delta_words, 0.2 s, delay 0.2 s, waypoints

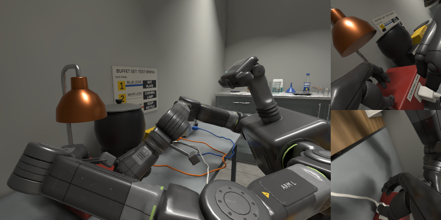R -111 301 444, -42 86 29, -56 0 -83, 29, tips 15 25 125, 24 69 125, 6 69 125, -10 40 67, -21 39 59. L -235 257 463, -11 87 49, 20 50 -84, 26, tips 15 -23 125, 24 -68 126, 6 -60 126, -10 -40 66, -21 -39 59. Base. Camera 379, 0 17 98, 100 2 0

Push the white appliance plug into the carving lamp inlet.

R left 15 down 31 away 10 tipaway 0 close 1t500500500i500500500m500501500r500500500l500500500 L left 1 down 15 away 2 tipaway 0 close 19t500490500i500511500m500510500r500499500l500500499 B500500500
